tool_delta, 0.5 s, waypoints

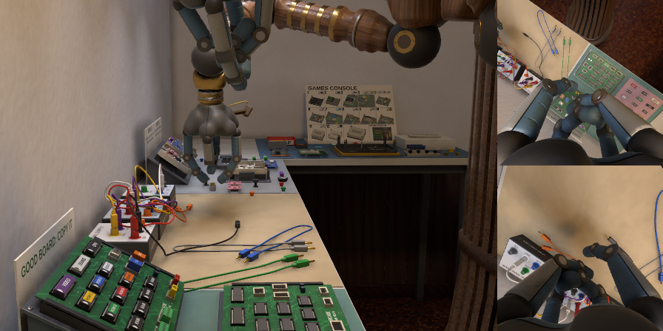R -86 273 1349, 1 99 16, -11 16 -98, 0, tips 0 20 149, 20 1 179, 0 -24 107, -20 0 179. L -11 17 811, 21 93 30, 97 -16 -19, 0, tips 0 -20 148, 20 0 179, 0 24 107, -20 0 179. Base. Camera 383, 0 18 98, 100 0 0

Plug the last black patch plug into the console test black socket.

R554570521540498490500t500506492i500500500m500499506r500501500 L500500500500500500500t500494494i501500500m500502505r500500499
